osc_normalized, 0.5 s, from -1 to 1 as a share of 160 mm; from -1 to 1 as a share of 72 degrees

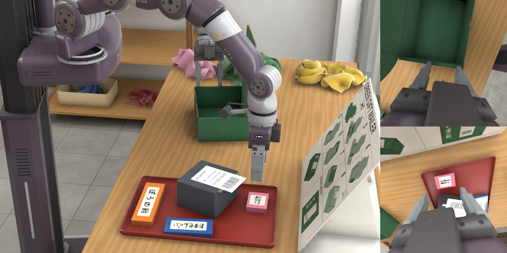R 496 -457 111, -1 1 -100, -24 -97 -1, 79. L 422 127 85, -1 -43 -90, -100 2 0, 60. Base. Camera 261 -1771 896, 5 89 -45, 100 -5 0

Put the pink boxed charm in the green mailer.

[0.015, -0.029, -0.006, 0.000, 0.000, 0.000, -0.69, 0.002, 0.000, -0.001, 0.000, 0.000, 0.000, -0.28, 0.000, 0.000, 0.000]
